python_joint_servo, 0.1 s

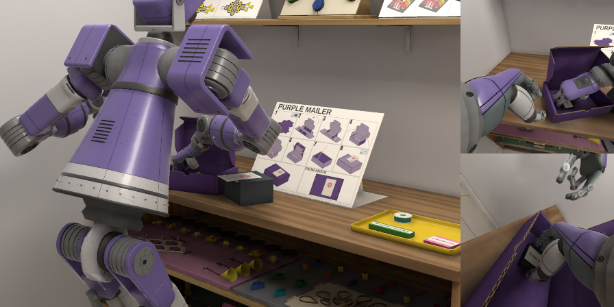R joints 75 -3 -78 71 60 -51 -37, 438 225 20, 24 4 -97, -17 99 0, 50, tips 16 10 125, 24 74 126, 6 75 125, -10 43 56. L joints -14 42 40 127 73 -60 26, 356 341 133, 15 -56 -82, -96 -27 0, 31, tips 15 -24 125, 24 -70 126, 6 -70 125, -10 -40 66. Torso joints 466. Base. Camera -1154 -1120 524, 79 58 -19, 59 -81 0
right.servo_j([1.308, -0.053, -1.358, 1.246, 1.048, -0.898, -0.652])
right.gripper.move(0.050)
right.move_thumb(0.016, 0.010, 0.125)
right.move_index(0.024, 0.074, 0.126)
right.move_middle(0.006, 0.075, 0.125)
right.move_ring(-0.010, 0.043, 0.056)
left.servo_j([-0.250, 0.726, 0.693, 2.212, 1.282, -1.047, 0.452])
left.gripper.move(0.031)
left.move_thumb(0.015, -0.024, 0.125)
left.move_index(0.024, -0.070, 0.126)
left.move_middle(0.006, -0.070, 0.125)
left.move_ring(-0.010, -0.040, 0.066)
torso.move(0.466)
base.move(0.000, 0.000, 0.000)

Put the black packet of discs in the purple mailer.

right.servo_j([1.308, -0.053, -1.359, 1.244, 1.047, -0.899, -0.652])
right.gripper.move(0.051)
right.move_thumb(0.015, 0.009, 0.125)
right.move_index(0.024, 0.075, 0.126)
right.move_middle(0.006, 0.076, 0.125)
right.move_ring(-0.010, 0.042, 0.056)
left.servo_j([-0.249, 0.727, 0.693, 2.211, 1.283, -1.047, 0.452])
left.move_thumb(0.015, -0.024, 0.124)
left.move_index(0.024, -0.071, 0.126)
